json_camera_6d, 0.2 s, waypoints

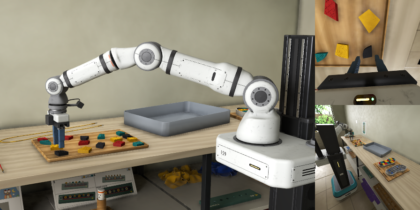R -379 146 1540, -2 98 19, 56 17 -81, 44. Base. Camera 492, 1 -98 -19
{"arm": {"position": [-0.379, 0.146, 1.540], "rotation": [0.829, -0.089, 0.552, 0.559, 0.168, -0.812], "gripper": 0.044}, "base": [0.000, 0.000, 0.000]}

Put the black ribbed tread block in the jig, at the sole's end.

{"arm": {"position": [-0.380, 0.164, 1.545], "rotation": [0.829, -0.090, 0.552, 0.559, 0.168, -0.812], "gripper": 0.044}, "base": [0.000, 0.000, 0.000]}
